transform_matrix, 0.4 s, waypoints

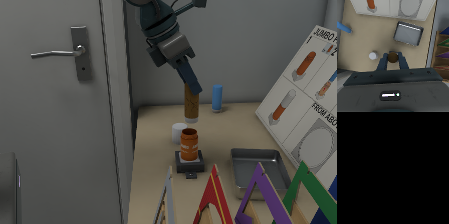R 550 -69 997, 46 -6 -89, -13 -99 0, 29. Camera 258 -633 1221, 35 84 -41, 92 -39 -2
matrix: 0.878 -0.133 0.460 0.550 -0.118 -0.991 -0.061 -0.069 0.464 0.000 -0.886 0.997; gripper: 0.029

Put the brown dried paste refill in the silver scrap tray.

matrix: 0.879 -0.131 0.458 0.610 -0.115 -0.991 -0.063 -0.126 0.462 0.003 -0.887 1.006; gripper: 0.019
